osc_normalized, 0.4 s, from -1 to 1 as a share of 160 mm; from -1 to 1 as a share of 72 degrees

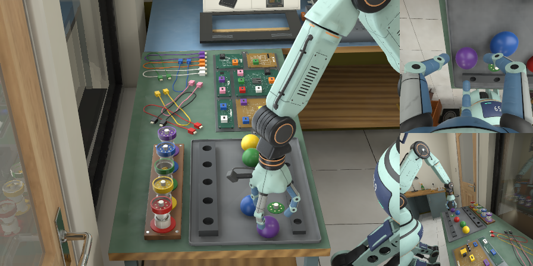R 369 171 69, 1 0 -100, -47 -88 0, 73, tips 0 -44 147, 38 22 147, -38 22 147. Base. Camera 504 1289 1061, 2 -83 -56, -100 0 -3

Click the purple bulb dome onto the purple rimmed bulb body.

[0.003, -0.003, -0.151, 0.000, 0.000, 0.000, 0.12, 0.000, 0.035, -0.001, -0.027, -0.016, -0.001, 0.024, -0.019, 0.000, 0.000, 0.000, 0.000]
